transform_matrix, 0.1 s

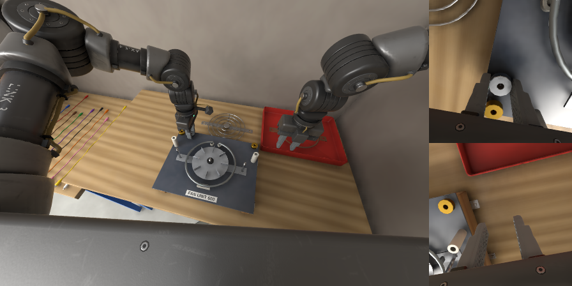R 420 -236 161, 0 0 -100, -18 -98 0, 36. L 514 127 91, 0 0 -100, -98 18 0, 28. Base. Head 3 55. Camera 122 4 584, 57 3 -82, 5 -100 0
right matrix: 0.984 -0.179 0.000 0.420 -0.179 -0.984 0.000 -0.236 0.000 0.000 -1.000 0.161; gripper: 0.036
left matrix: -0.178 -0.984 0.002 0.514 -0.984 0.178 0.000 0.127 0.000 -0.002 -1.000 0.091; gripper: 0.028
base: 0.000 0.000 0.000
head: 0.052 0.962

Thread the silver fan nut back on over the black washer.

right matrix: 0.984 -0.179 -0.001 0.420 -0.179 -0.984 -0.001 -0.236 -0.001 0.002 -1.000 0.161
left matrix: -0.178 -0.984 0.001 0.513 -0.984 0.178 0.000 0.127 0.000 -0.002 -1.000 0.102; gripper: 0.024
